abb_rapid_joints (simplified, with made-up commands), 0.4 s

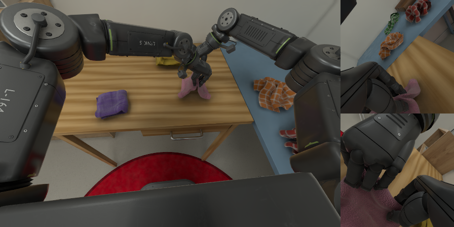R joints 88 38 -90 66 121 -72 -67, 592 -170 871, 0 -2 -100, 1 100 -2, 6, tips 13 26 105, 18 45 106, 3 44 107, -11 39 103, -24 40 92. L joints 104 0 -114 75 -53 35 146, 505 -168 870, 10 -2 -100, 1 100 -2, 7, tips 11 -21 105, 19 -40 105, 4 -42 107, -11 -40 103, -24 -40 92. Torso joints 602. Base. Head -6 57. Camera 124 -8 1263, 53 -5 -84, -10 -100 0
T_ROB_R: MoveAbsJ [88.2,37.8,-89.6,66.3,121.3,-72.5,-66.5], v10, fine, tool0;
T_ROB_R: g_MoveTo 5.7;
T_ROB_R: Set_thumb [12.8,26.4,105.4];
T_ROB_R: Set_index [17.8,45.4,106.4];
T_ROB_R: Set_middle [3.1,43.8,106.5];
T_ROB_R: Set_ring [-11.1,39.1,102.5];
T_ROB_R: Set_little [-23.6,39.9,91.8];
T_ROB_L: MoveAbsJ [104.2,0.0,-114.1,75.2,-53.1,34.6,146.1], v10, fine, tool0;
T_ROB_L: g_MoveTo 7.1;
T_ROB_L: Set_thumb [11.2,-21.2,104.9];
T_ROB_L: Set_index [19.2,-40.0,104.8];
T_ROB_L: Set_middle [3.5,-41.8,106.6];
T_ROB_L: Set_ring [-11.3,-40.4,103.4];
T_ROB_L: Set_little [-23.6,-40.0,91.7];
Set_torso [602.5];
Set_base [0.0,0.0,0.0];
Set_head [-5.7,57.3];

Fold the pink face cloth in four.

T_ROB_R: MoveAbsJ [91.4,39.2,-90.2,69.4,120.6,-74.5,-63.2], v60, fine, tool0;
T_ROB_R: g_MoveTo 0.3;
T_ROB_R: Set_thumb [15.8,55.3,93.2];
T_ROB_R: Set_index [16.1,28.3,99.0];
T_ROB_R: Set_middle [4.0,34.4,102.0];
T_ROB_R: Set_ring [-10.9,38.3,102.2];
T_ROB_R: Set_little [-23.3,40.6,91.8];
T_ROB_L: MoveAbsJ [106.6,1.4,-112.7,78.1,-52.3,33.9,147.7], v60, fine, tool0;
T_ROB_L: g_MoveTo 0.0;
T_ROB_L: Set_thumb [15.1,-51.5,93.9];
T_ROB_L: Set_index [15.4,-27.0,98.9];
T_ROB_L: Set_middle [4.2,-31.4,100.9];
T_ROB_L: Set_ring [-10.6,-38.1,102.4];
T_ROB_L: Set_little [-23.5,-40.7,91.7];
Set_base [0.0,0.1,0.0];
Set_head [-5.7,57.2];
